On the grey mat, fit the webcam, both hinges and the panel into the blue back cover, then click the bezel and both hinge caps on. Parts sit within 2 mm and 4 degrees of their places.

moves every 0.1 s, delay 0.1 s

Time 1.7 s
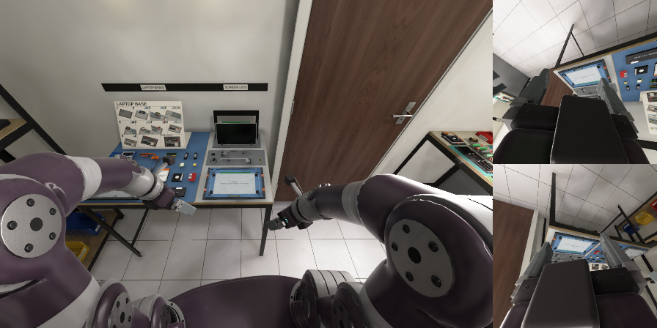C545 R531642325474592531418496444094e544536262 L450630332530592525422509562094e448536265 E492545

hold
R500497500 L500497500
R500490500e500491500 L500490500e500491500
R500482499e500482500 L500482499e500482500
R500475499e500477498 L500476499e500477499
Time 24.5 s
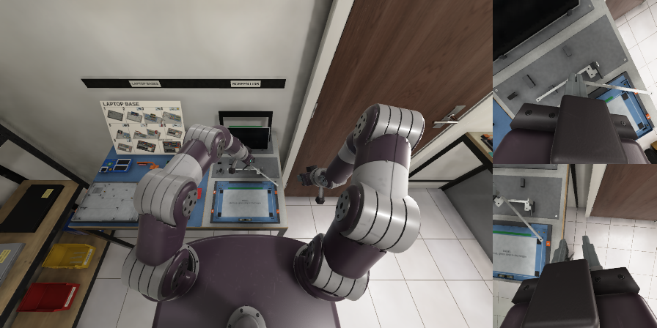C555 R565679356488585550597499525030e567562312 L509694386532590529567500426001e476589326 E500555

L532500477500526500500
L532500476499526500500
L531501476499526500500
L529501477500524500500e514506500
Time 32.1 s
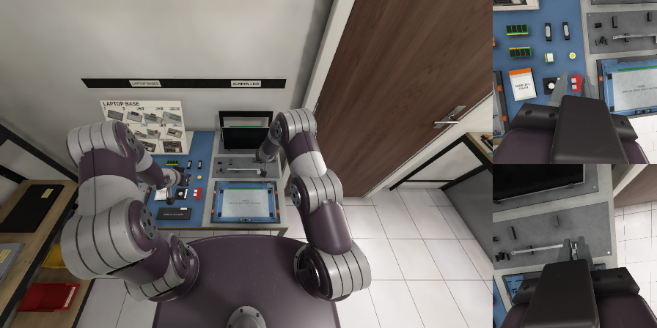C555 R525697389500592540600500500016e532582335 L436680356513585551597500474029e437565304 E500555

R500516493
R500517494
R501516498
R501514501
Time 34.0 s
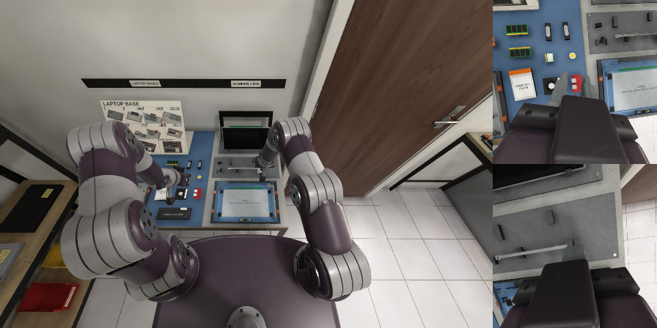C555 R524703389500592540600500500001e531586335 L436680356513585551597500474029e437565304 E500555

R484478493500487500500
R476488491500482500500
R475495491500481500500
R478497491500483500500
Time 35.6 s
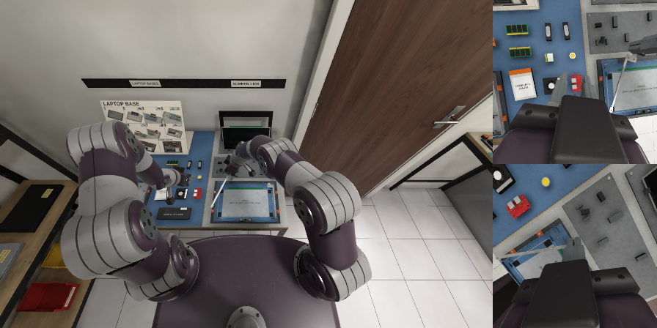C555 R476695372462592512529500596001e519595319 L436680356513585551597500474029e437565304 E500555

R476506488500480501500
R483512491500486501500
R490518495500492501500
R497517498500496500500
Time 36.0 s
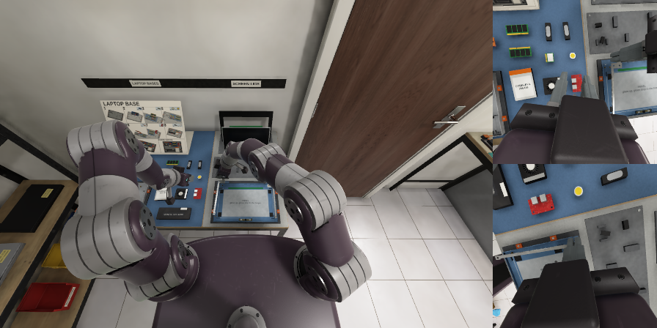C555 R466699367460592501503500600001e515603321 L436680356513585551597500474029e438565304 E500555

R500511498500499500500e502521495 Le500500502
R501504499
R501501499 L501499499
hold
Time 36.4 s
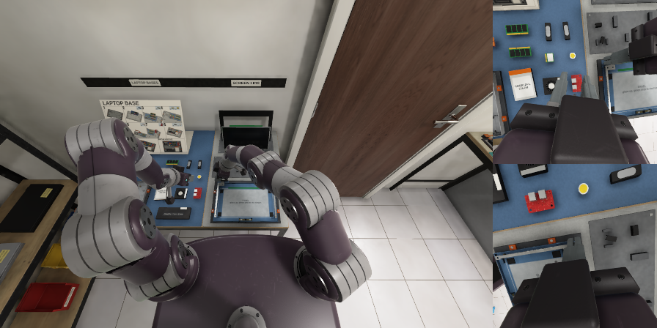C555 R466703367460592500501500600001e516607319 L436679356513585551597500474029e437564304 E500555

hold
hold
hold
R500500499500500497500
R500501500500500494500
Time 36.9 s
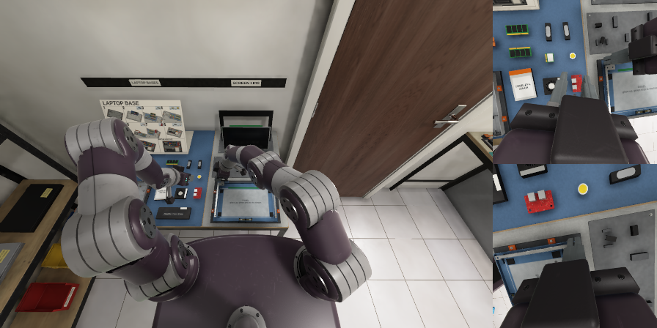C555 R465703367461592500501500600001e515607320 L436679356513585551597500474029e437564305 E500555

R499503500501500491500
R498503501501500489500
R499504500500500492500
R500505499500500496500
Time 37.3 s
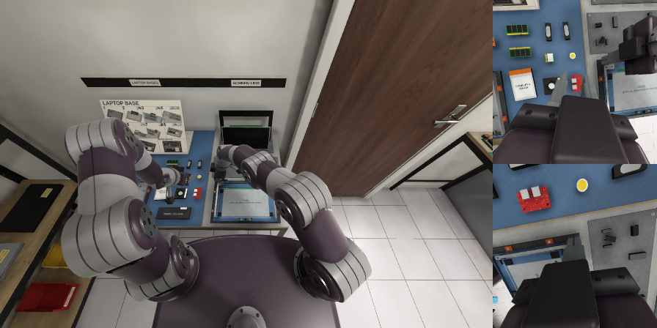C555 R465705368474596500500500600001e511609320 L436679356513585551597500474029e437564305 E500555

R501506499
R501505499
R501503499
hold
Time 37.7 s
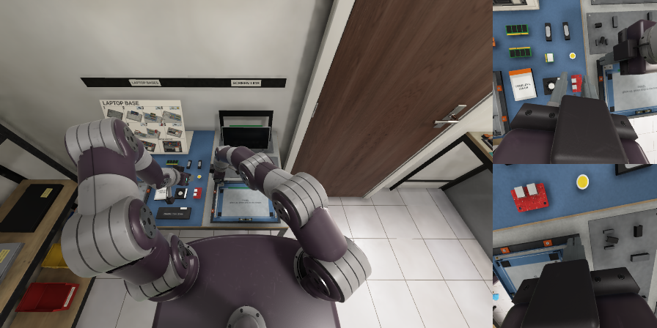C555 R464707368475597500501500600001e510611321 L436679356513585551597500474029e437564305 E500555

hold
hold
hold
R501501499500500500514
R501500499
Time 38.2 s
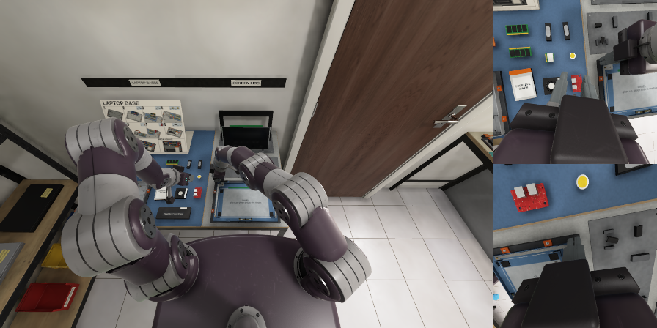C555 R464707368475597500501500600015e510611321 L436679356513585551597500474029e437564305 E500555

hold
hold
hold
hold
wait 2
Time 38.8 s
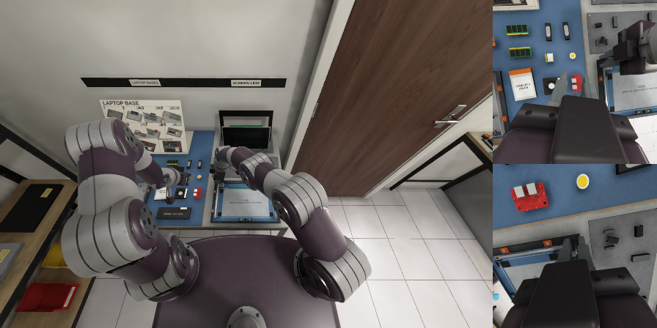C555 R464707368475597500501500600015e510611321 L436679356513585551597500474029e437564305 E500555

hold
R502492499
R504483499
R505476499
R506472500501501500500
R510470506503506501500
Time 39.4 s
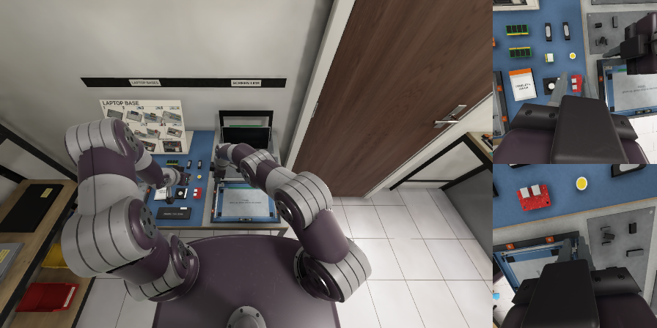C555 R466700368475597501501499600015e511603319 L436679356513585551597500474029e437564305 E500555

R516472512506512502500
R523479520509518503500
R529486526512524505500 L502499500501500500540
R533490529514527506500 L506498506502499500540
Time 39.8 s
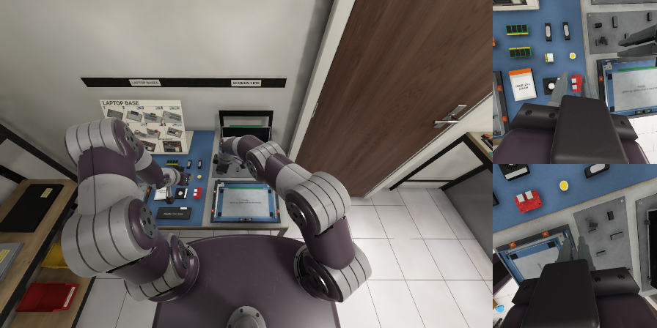C555 R473690375473595517522489597015e518592317 L436679356513585551597500474029e437564305 E500555

R534491530516527508540 L511497514505499499540
R535492531516526509540 L517497525509499498529
R536493532516526511540e510492508 L523497534512498497500
R534494531516523512538 L528498540514498497500
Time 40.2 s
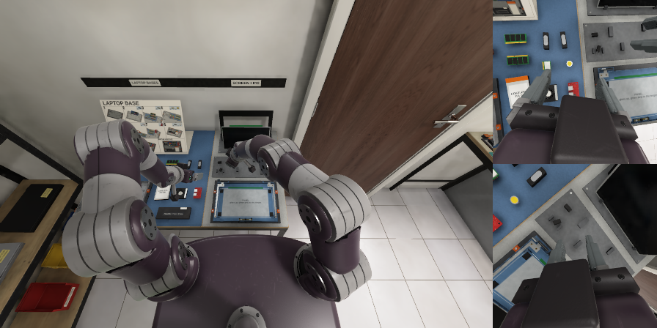C555 R488686388475584548560474576066e523589317 L441678365514579559597501476094e441569307 E500555

R533496527515520511500 L530499543515498496500
R529498522513516510500 L530500544516497496500
R523499518511512509500 L530501545516497496500
R518500514509509508500 L530504544516497496500
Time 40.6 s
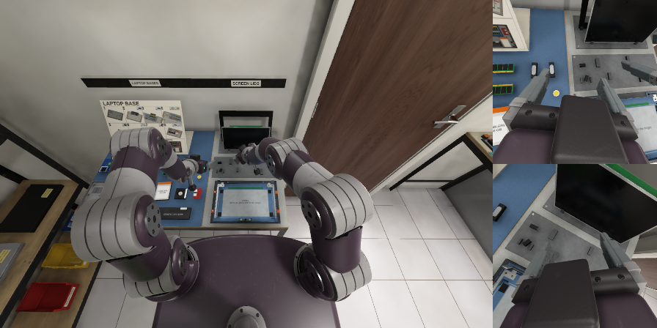C555 R500686399479568570581473551094e528593318 L453679384515564575598500480094e449580314 E500555

R516500512508508507500 L530505543516498496500
R518500515509509509500 L530507543516498496500
R523501518511511511500 L529509542516497496500
R528502522513512514500 L528511539515497497500
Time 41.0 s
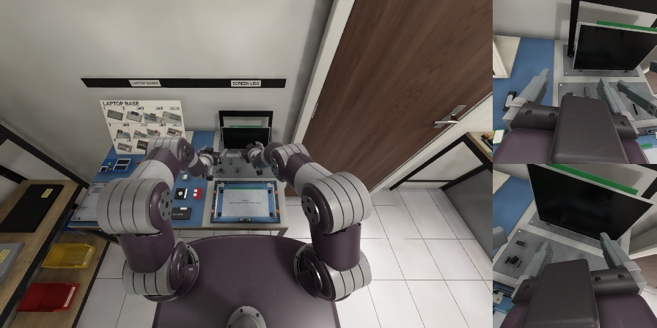C555 R508686406481556581591478537094e531600319 L466682403515545588599499483094e457597322 E500555

R531503524515512516500 L525511536513498497500
R529504522515510516500 L520509528511498497500
R524503518513508514500 L515507520508499498500
R519502513510506511500 L510504512506500499500
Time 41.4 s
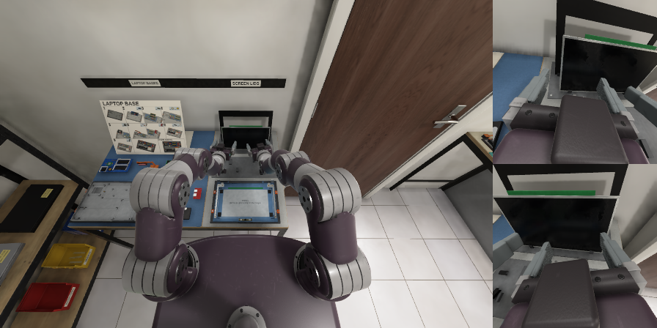C555 R519688416485535593598494518094e536613322 L475687417514528595599497486094e463613326 E500555

R513501509507504507500 L504502506
R508500505505503504500 L502500502
R505500502503502503500
Le500506495
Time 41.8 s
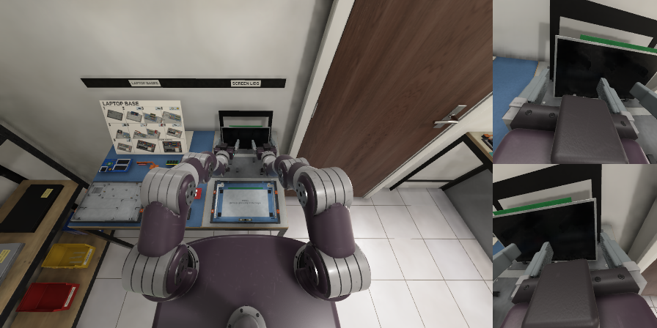C555 R525689420487524596599503512094e538619323 L477688421514525596599497486094e464616327 E500555

hold
R500498499 L500499499501499500500
hold
hold
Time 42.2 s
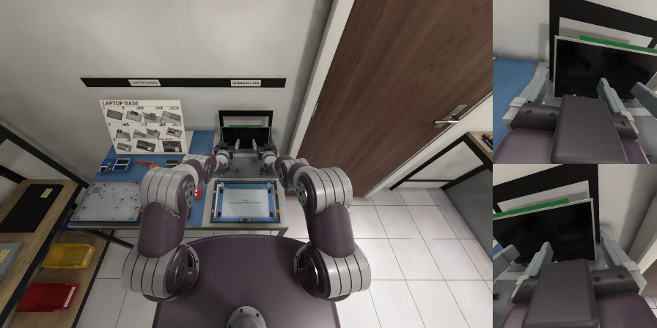C555 R525688420487524596599504512094e538619323 L477688421513524596599497487094e464617326 E500555

L500498499
hold
R500499499
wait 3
R499498500
hold
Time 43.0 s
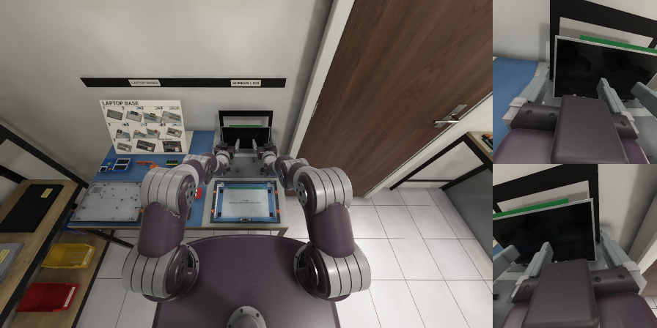C555 R525688420487524596599504512094e538619323 L477688421513524596599497487094e464617325 E500555

R500499499
hold
hold
R500501505 L499501505
R500502510499500499500 L499503510499500499500
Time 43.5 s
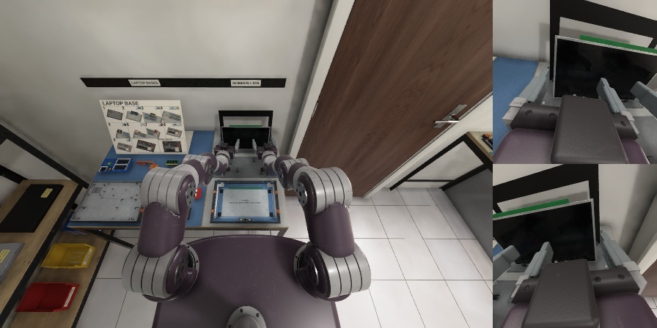C555 R525689421487524596599504512094e538620324 L477688422513524596599497487094e464618326 E500555

R500503513 L499504512
R500502512500501499500 L499502512
R500502508 L500501509
R499501505 L501500505
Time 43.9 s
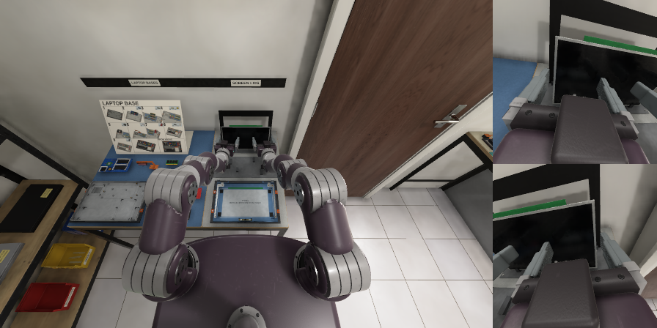C555 R525690426489525596599502511094e538624326 L477690427513525596599496487094e463622327 E500555

hold
R500498500 L500499500
hold
R500499499500500500478 L500499499500500500477
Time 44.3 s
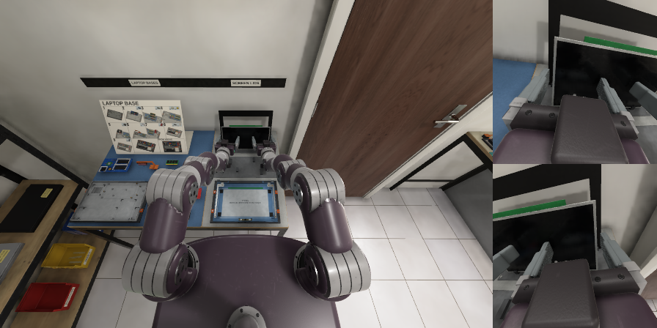C555 R525690427489525596599502511094e538624326 L477690428513525596599496487094e464622328 E500555

hold
hold
hold
hold
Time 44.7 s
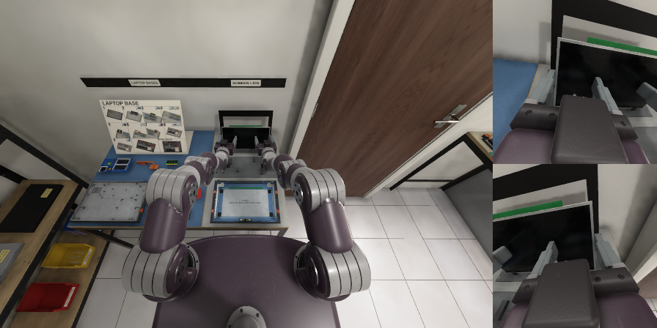C555 R526691427490525596599502510073e538624326 L476690428512525596599497488073e463622328 E500555

hold
R496491500 L504491500
R496484502 L505483502
R496476502499498500500 L505476502500502500500
R495475498497498500500 L504475499498502500500
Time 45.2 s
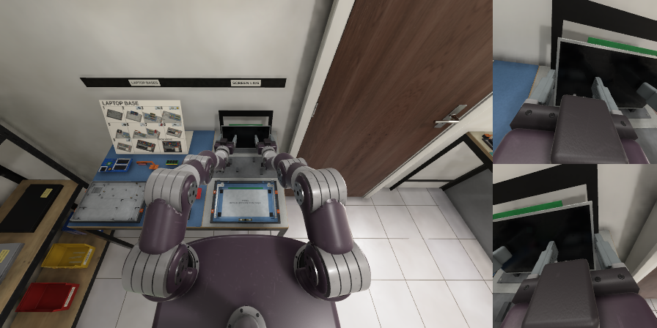C555 R526687428490525596599502510073e538619326 L476686428512525596599497489073e463617328 E500555

R495479488493498500500 L504479489493502500500
R495486477489498500500 L504486477489501500500
R495494467486498500500 L504494466486501500500
R496501461484498501500 L504500461484502500500
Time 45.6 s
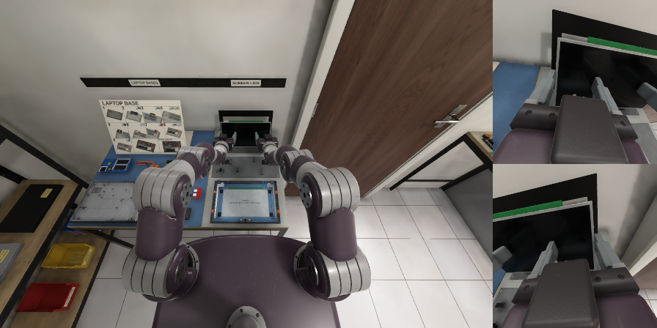C555 R526680421490537592599503510073e538604322 L476680422512536592599496489072e463602324 E500555

R496504459483498501500 L504503460483502499500
R496504460482499500500 L504504460482502499500
R496505460482499500500 L504504459482502500500
R496505459482498500500 L504504459483501500500
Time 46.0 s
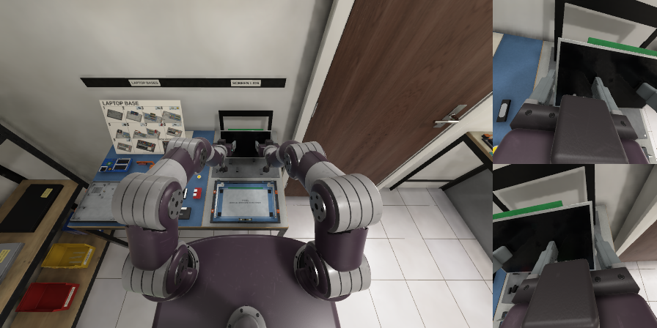C555 R526682405490559580599506508073e538591317 L476681405512559580599492490072e463589319 E500555

R496505458482498500500 L504505459483501500500
R496505458483498501500 L503505459482501499500
R496505458482499501500 L503505459482502499500
R495505459482499501500 L503505459483502500500
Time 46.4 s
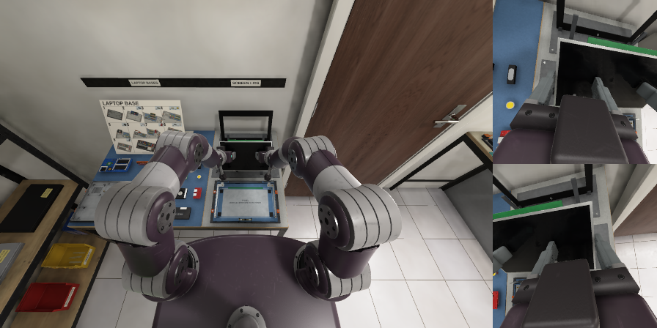C555 R526685387489577563599509507073e539582312 L476684388512577562599490493072e463580315 E500555

R495505460482499500500 L503505459483501500500
R496506459483499500500 L503505458482501499500
R496507458483499501500 L503506458482501499500
R496507458482499501500 L503507458482501500500
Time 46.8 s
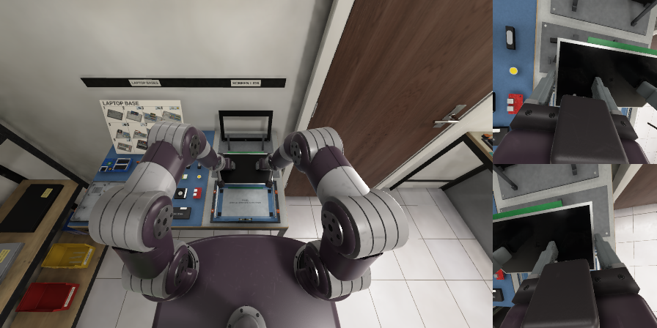C555 R525687371489591541599510504073e537572317 L476686371513591541599489495072e464571318 E500555

R496506459483499501500 L503507460483501500500
R497506461484499501500 L503506461484500499500
R497507464486499501500 L503507464486500499500
R497509468488499501500 L503508468488501499500
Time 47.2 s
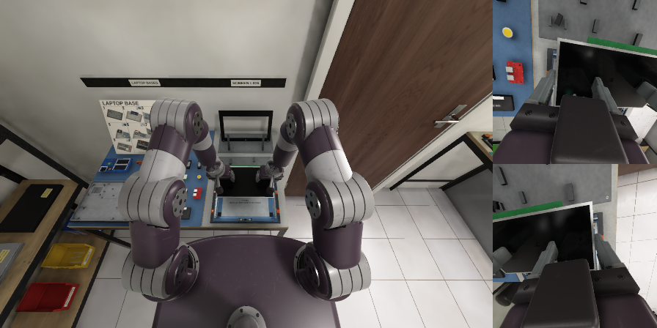C555 R525689354489598518599511502073e535566326 L476689355512598518599489498072e466566326 E500555

R497508472489499502500 L503508472490501498500
R497509475490499502500 L503509475490501498500
R497516480492500501500 L503516480492501499500
R497523486494500501500 L502523486494500499500
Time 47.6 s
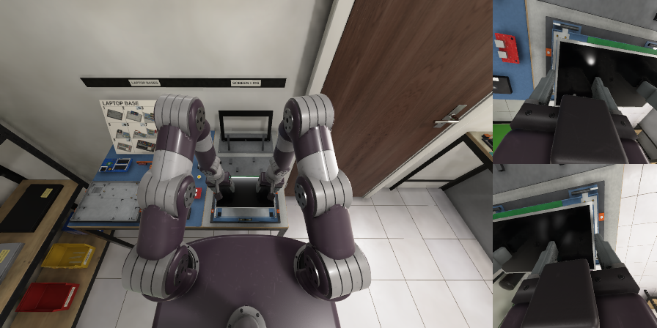C555 R525694344489599503599511500073e534569329 L476693344512599504599488499072e467569329 E500555

R497524493 L502524492497500499500
R497522496 L503522496
R498516498 L503515498
R498509498 L503509498
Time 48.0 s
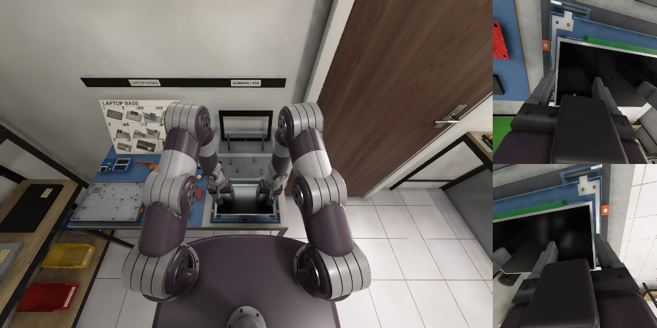C555 R525704341489599499599511500073e533578333 L476703341512599499599488500072e468577332 E500555

hold
R497500499
hold
hold
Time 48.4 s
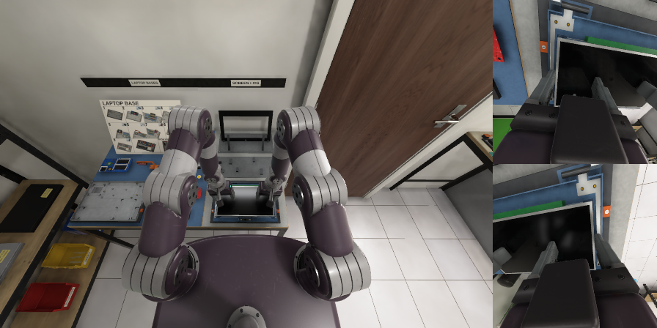C555 R525705341489599499599511500073e533579333 L476704341512599500599488500072e468578333 E500555

hold
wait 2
R498502498499500501500 L503503498499501498500
R498504497499500500500 L504506497
R498505498 L504507498499500498500
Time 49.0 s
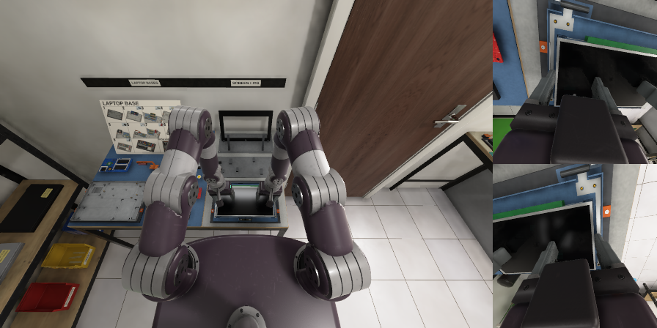C555 R525707341490599498599510499073e533580334 L476706341512599498599488500072e468580334 E500555

R497504499 L503506498
R497504499 L503504499
R497503499 L503503499
hold
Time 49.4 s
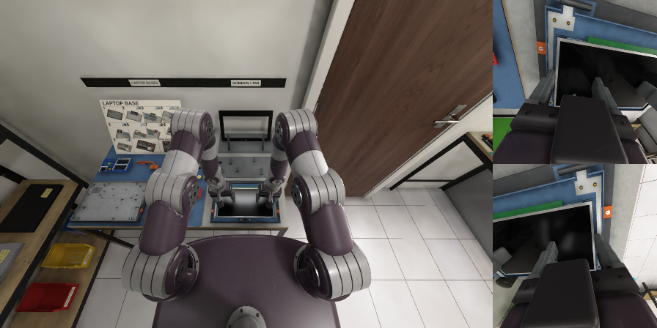C555 R525709340490599498599510499073e532582334 L476708341513599498599487500072e468582335 E500555

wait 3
L503500499
hold
hold
R497500499500499501504 L503500499500501498505
R497499499
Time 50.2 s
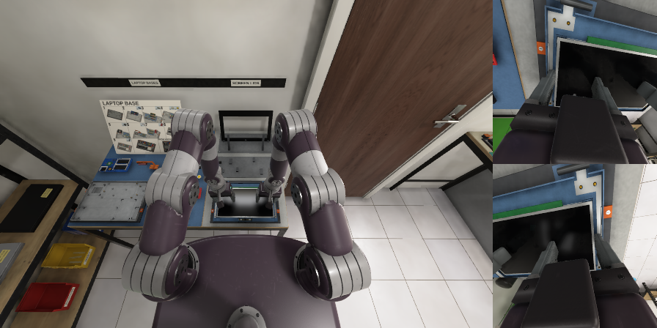C555 R525709340490599498600510499073e532582334 L476708341512599498599488500072e468582335 E500555

hold
hold
R500499499500500501506 L501500499500500499505
hold
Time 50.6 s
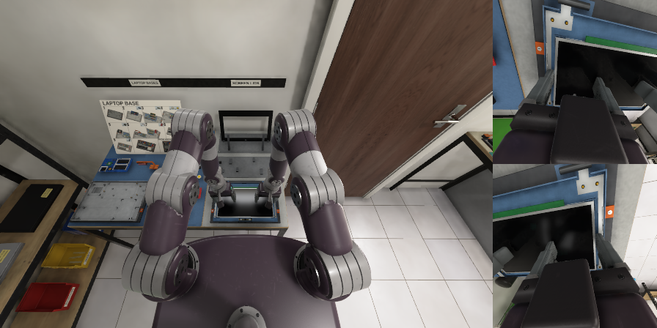C555 R524708341490599498599510500083e532582335 L477708341513599498599487499082e468582335 E500555

L500500499
R500500499
hold
hold
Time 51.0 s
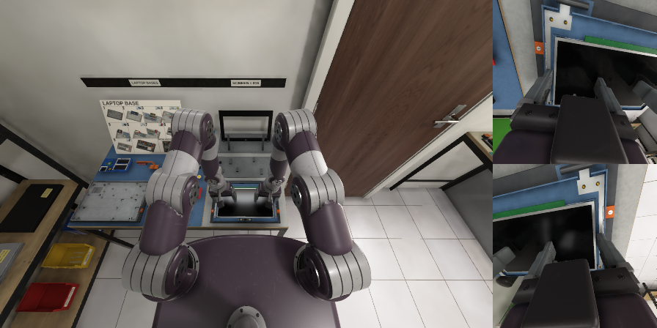C555 R524708341489599498599511500083e532582334 L477708341513599498599487500082e468582335 E500555

hold
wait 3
R501493499 L500494499
R502485500 L499487499
R502476500 L499479499
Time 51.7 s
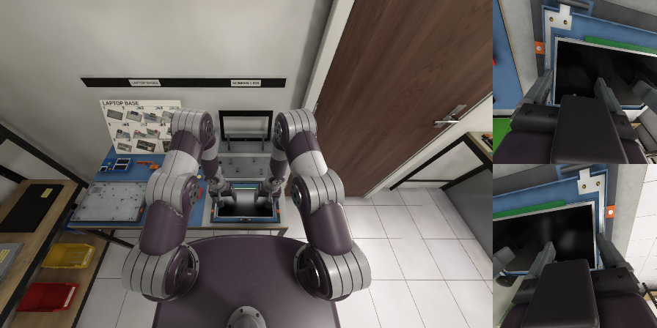C555 R525707340489599498599511500083e533579333 L477706341514599498599486500083e467579334 E500555

R501470503501500501500 L499474501501500500484
R501469518504500505500 L498473514506500500500
R503472535507499509500 L497475528511499500485
R504478548510498511500 L496480533513499500500
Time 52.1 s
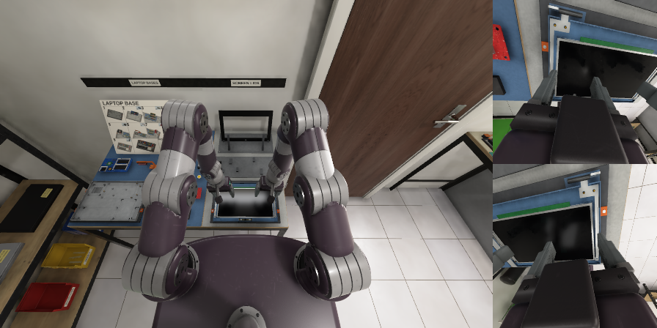C555 R525694347484599502599516501083e538569330 L476696346514599504599486499054e466570330 E500555

R504483553512498511500 L496486534513500501485e497493498
R504485555516498511500 L496488538515500501500e497496501
R504486555519499511500 L496488543517500501495e497500502
R504488556521500509500 L495487548519499501500
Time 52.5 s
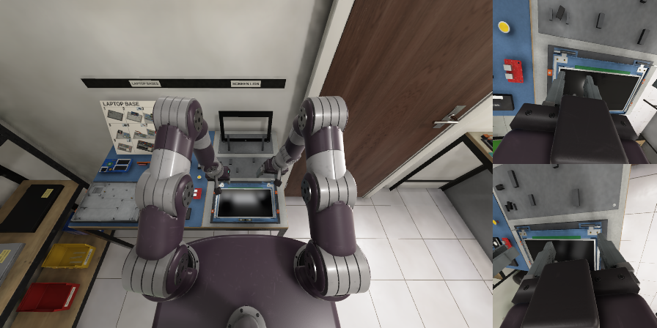C555 R527689369468592520595531508083e547571331 L474691362513596524599487497033e464569329 E500555

R504488558524500508460 L494486551521499501500
R505489560527501505460 L493486553522499501500
R506491560529503502460 L493488553522499501500
R507492560530506500489 L494491554522499501500
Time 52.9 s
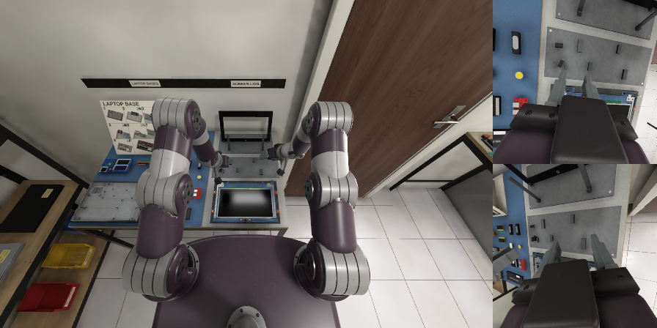C555 R528684394460576550591535520035e551579335 L472685384511585552599490495034e462572331 E500555

R509494559530508497500 L495492553522499500500
R510496558530510493500 L494494553522499500500
R510497555528512491500 L494495552522499501500
R509499548524513490500 L494496551522500501500
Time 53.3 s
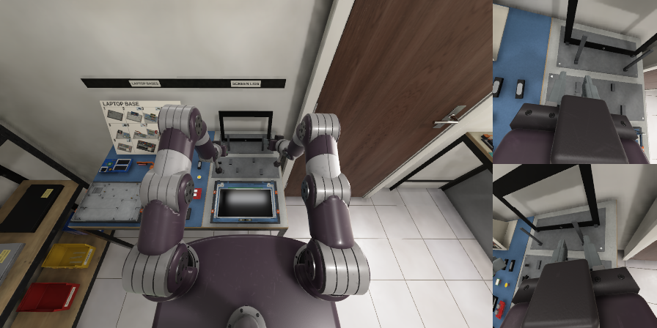C555 R532682420471550581595520522034e548595340 L469683407509565575600493494034e461584336 E500555

R508500539520513491500 L495497550522500500500
R507500528515511492500 L496498547521499500500
R505500519510508494500 L496499543519499501500
R503500511506505496500 L497498533516500500500
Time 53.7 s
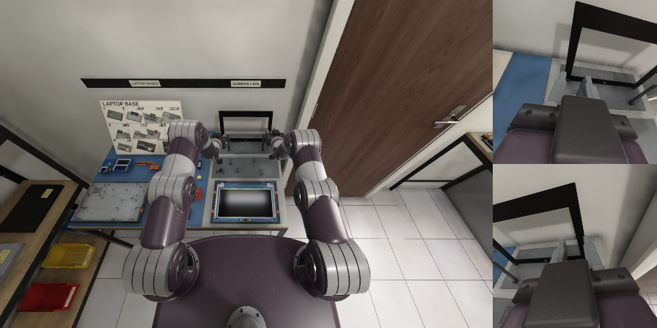C555 R536682436490530595599504510034e544609341 L467682429508540591600496493034e460602340 E500555

R501500506504503498500 L498498524512500500500
R500499502502502499500 L499498514508500500500
L500499507505500500500
L500499503
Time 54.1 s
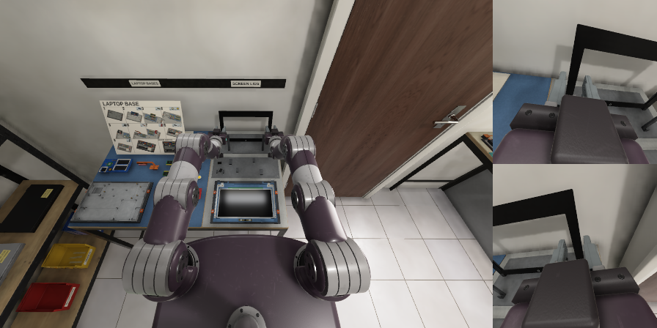C555 R537682439494525597600501506034e542612341 L465682439507526596600498493034e459612341 E500555

hold
hold
hold
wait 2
R500501505 L501501505
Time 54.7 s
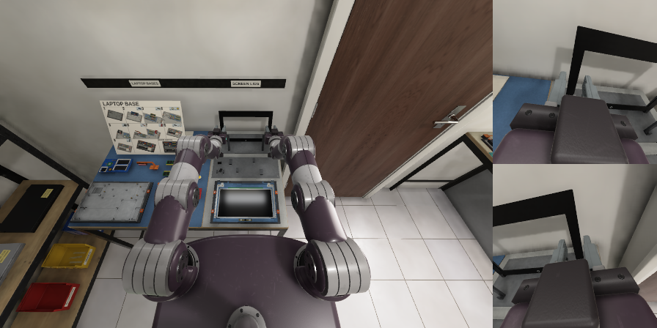C555 R537683439494525597600501506034e542613341 L465682440507525597600498493034e459613341 E500555

R501502511 L501502510501500500500
R501503512 L501503512
R500502511 L501503511
R500500508 L501501508
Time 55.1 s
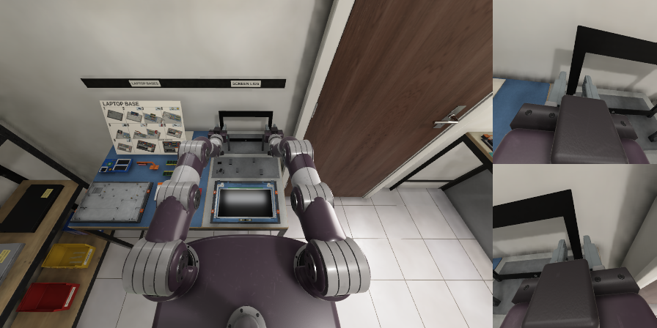C555 R537684445494525597600501506034e543619341 L466684445507524597600498493034e459620341 E500555

R500499505 L500500504
L500499501
R500499499
hold
